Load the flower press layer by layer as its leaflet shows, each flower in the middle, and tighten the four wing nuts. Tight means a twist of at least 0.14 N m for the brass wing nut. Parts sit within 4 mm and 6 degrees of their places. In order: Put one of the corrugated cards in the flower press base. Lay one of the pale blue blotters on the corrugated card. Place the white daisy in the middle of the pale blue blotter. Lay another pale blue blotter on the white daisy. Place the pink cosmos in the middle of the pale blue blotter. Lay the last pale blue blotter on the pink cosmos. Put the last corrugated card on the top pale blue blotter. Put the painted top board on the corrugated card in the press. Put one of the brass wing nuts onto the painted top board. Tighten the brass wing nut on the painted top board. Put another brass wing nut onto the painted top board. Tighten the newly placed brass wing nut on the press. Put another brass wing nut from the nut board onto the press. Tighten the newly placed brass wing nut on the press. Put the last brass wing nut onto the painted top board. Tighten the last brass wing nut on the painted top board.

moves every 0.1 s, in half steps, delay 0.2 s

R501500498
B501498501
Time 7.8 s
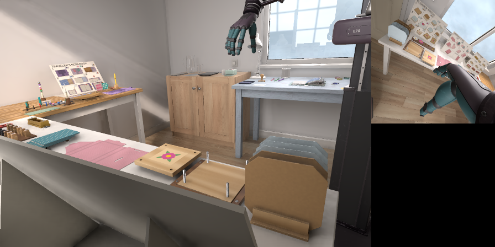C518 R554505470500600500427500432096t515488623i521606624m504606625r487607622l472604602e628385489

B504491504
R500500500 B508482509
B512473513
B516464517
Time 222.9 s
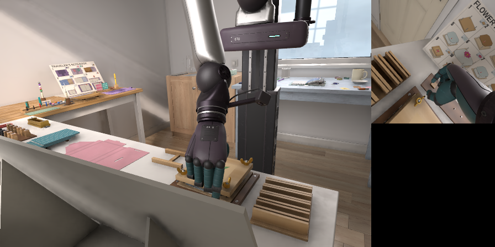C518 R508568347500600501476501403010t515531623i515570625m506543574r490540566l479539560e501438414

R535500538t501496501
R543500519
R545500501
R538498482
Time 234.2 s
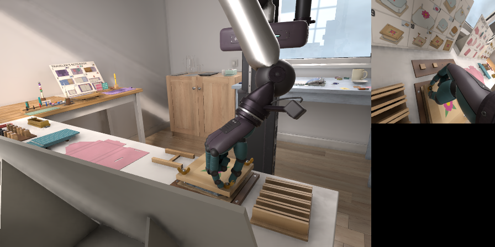C518 R515568356500600500403500477005t510532624i516561625m506544575r490540566l479539560e514441402

R500498500500438500500t521509497i498496499
R500498500498420499500t521510497
R501498498498410499500e461478534
R501494498498408499500
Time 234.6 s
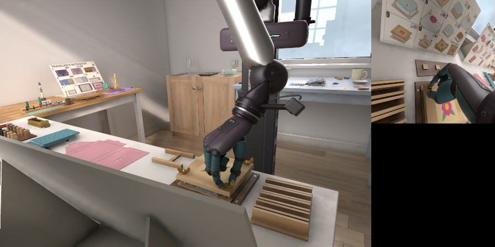C518 R515568356500600500409500458005t515532625i515561625m506544575r490540566l479539560e513439403

R503488499500410500500t513511497
R500472500500420500500t509510497
R492454502498432499500t506508497i498500500
R463450512498456499500t503507497i498501500
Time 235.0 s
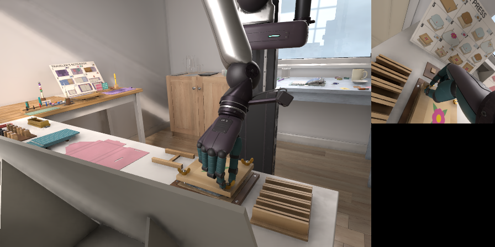C518 R515568356500600500442500419002t524533625i516559625m506543575r490540566l479539560e507436409

R427460524498482499500t496501499i499503500e445472572
R392480536500504500500t489493502e443488572
R366496546500520500500t487492502i500502500e441504571
R353506549500528500500e448510564
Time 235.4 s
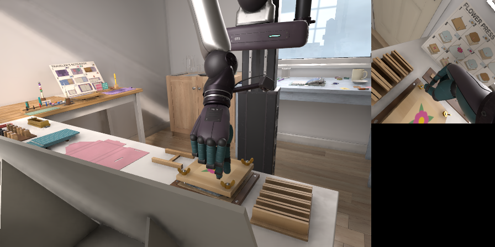C518 R510561357500600500468500405000t529540622i516559625m506544575r490540566l479539560e500430419

R350512549500532500500t495497501
R353516549500532500500
R354518550500532500500
R354522550500532500500
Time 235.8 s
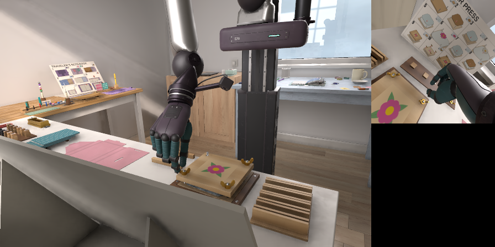C518 R487561365500600500456500410004t516533624i516561625m506544575r490540566l479539560e491431430

R359524546500530500500
R384524538499526502500
R415520530499520502500
R452514518
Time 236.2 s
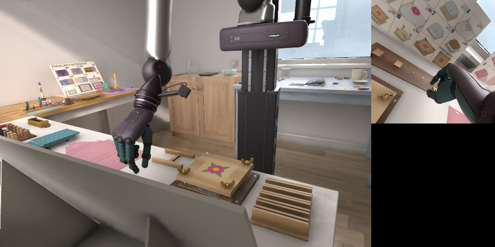C518 R463565374501600500441501420005t515532625i516561625m506544575r490540566l479539560e486435437

hold
hold
hold
hold
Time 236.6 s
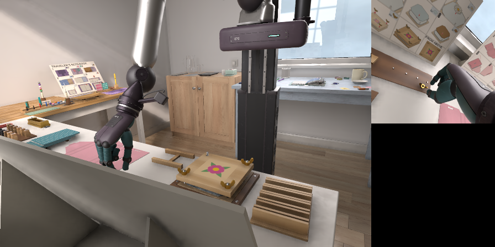C518 R452568378500600500434500425005t515532625i516561625m506544575r490540566l479539560e484439440

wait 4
R501506498500498500500
R501514496500496500500
R500528493500494500500
R500536493500494500500
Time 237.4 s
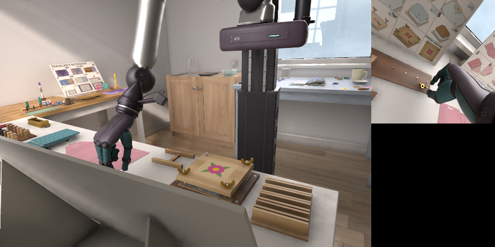C518 R452569377500600500434500425005t515532625i516561625m506544575r490540566l479539560e484439439

R501534496
R501524498
hold
R502506501
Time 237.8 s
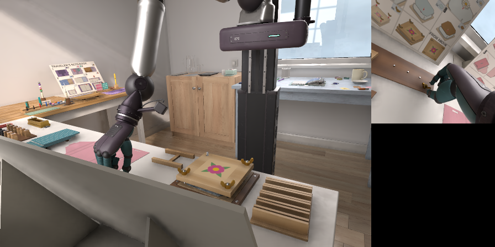C518 R451574376500600500436500423005t515532625i516561625m506544575r490540566l479539560e482445439

hold
R502500501
hold
hold
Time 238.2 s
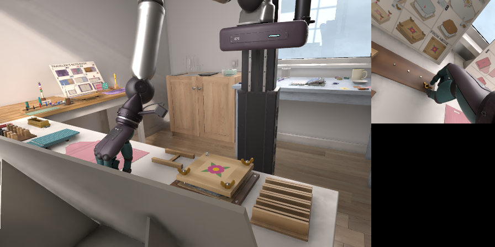C518 R451575376500600500436500423005t515532625i516561625m506544575r490540566l479539560e482446439

Rt500506500i500496501
hold
Rt500506500i501494500
Rt500506499i501492499
R503492502500498500500t500505499
R508484503i500496499m500500499r500500499
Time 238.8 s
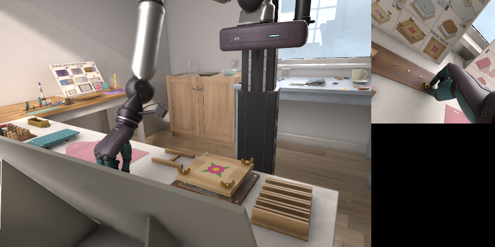C518 R451575376500600500436500423000t515538625i516556626m506543575r490540566l479539560e482446439

R528470512500492500500t501508497i501492497m500500497r500500498l500500498
R557458523500486500500t501512495i502489495r500500497l501500497
R593450540500478500500m500500497r500500497e490446556
R626450552500470500500i502489495m500500497r500500497l501501497e489446564
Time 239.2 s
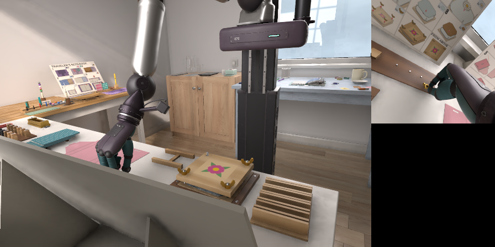C518 R455572377500600500439500421000t515540624i516553626m506544572r490540564l479539558e482442441

R651454562498464499500t501511497i502488496m500500497r500500497e491452564
R662456564498462499500m500500497r500500497l500500498e495458554
R663462565498462499500t502511497m500500497r500500497l500500498e499464542
R660466563501464498500e501472532
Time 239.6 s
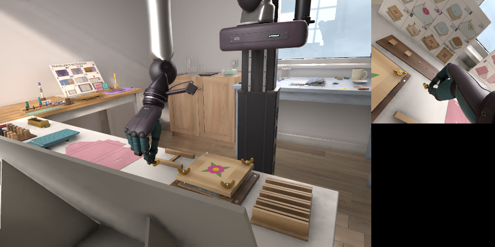C518 R474565385500600500452500412000t515541624i516553626m506544569r491540561l479540555e481435449

R638472555501468498500t502511496m500500497r499501497l500501498e501482520
R608478543501474498500e502488511
R571488530m500500497l500501498e501494503
R539494516500490500500e500498500
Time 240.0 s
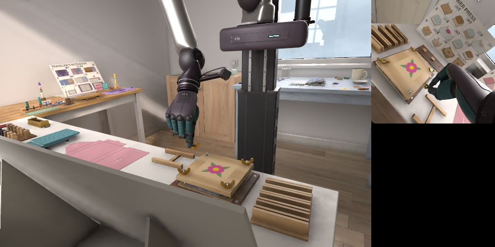C518 R501559395500600500472500404000t515541624i516553626m506544565r490541557l479541552e481430456

Rm500501498r500502499l500501499e499500502
hold
R503500502499500497500
hold
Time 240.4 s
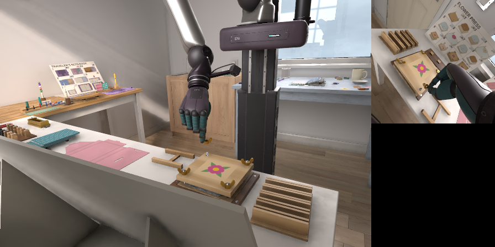C518 R506558396500600500476500403000t515541624i516553626m506544563r490542556l478542551e481429456

hold
R501498503500500500500
hold
hold
hold
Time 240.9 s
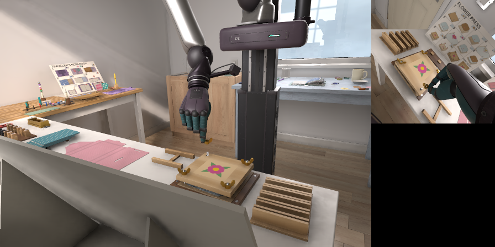C518 R506558397501600500476500403000t515541624i516553626m506545563r490543556l478542551e481430456

R502508501
R502516501
R502526501
R502530501
